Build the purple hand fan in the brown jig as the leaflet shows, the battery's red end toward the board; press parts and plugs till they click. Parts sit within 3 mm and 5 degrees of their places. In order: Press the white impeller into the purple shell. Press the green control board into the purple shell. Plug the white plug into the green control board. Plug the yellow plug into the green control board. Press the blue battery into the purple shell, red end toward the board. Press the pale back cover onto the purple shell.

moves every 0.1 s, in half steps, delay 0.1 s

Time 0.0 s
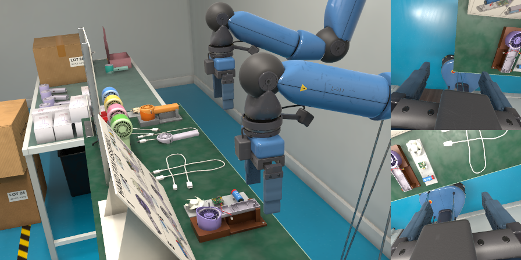C523 R513598523500600500480500598094e589563533 L525607415500600500480500598094e603561426

hold
B502496500
B507485500
B514471500
B520460500
L490500513 B523453500
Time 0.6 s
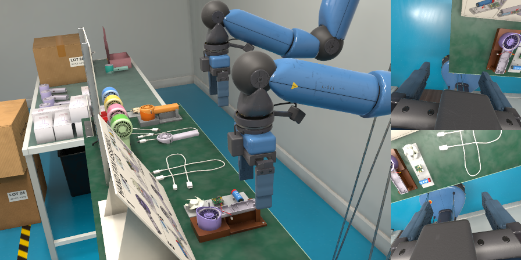C523 R509597529500600501480499598094e585563539 L521607421500600501480499598094e599561432

B524452500
B522456500
B517465500
B510478500
hold
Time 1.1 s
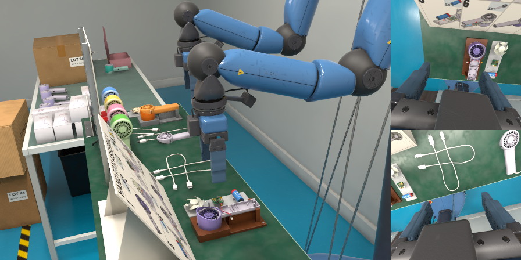C523 R491599553501600499480501598094e568563560 L503607445501600499480501598094e583561453

hold
R507494493
hold
hold
hold
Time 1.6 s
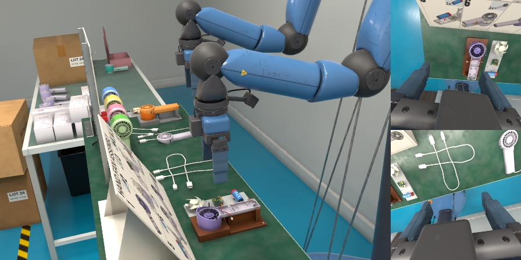C523 R492597551500600500480500598094e567563562 L504607443500600500480500598094e582561455

hold
hold
hold
hold
R500500500
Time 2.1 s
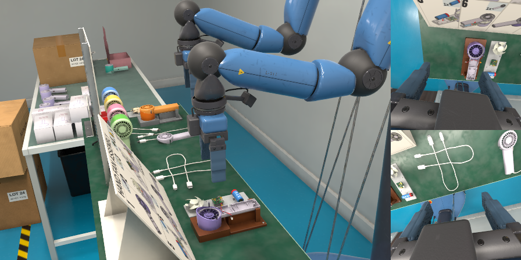C523 R492598552500600500480500598094e567563562 L503607444500600500480500598094e581561455

R499510501e500510500 L499510501e500510500
R499526501e500526500 L499526501e500526500
R500540500e500538500 L499540501e500538500
R500550500e503542500 L500548500e501542501
R501550499e503542500 L501550499e501542501
